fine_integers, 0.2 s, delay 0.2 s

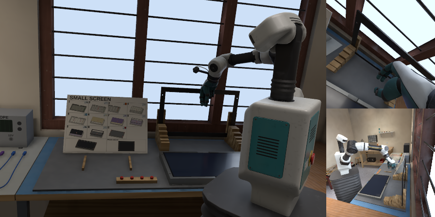R 486 -486 1104, -13 12 -98, 71 -68 -18, 22, tips 15 28 125, 24 66 126, 6 66 126, -10 40 66, -21 39 59. Base. Camera -171 829 1433, 56 -79 -25, -80 -59 8
48601,-48612,110445,-27410,-11640,1091,2223,1484,2844,12467,2374,6558,12553,616,6576,12551,-962,3993,6620,-2106,3887,5940,0,0,0

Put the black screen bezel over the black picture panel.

54269,-55891,115169,-29412,-12492,-381,2289,1461,2811,12487,2370,6527,12504,608,6541,12522,-965,3998,6636,-2083,3887,5941,4,8,2
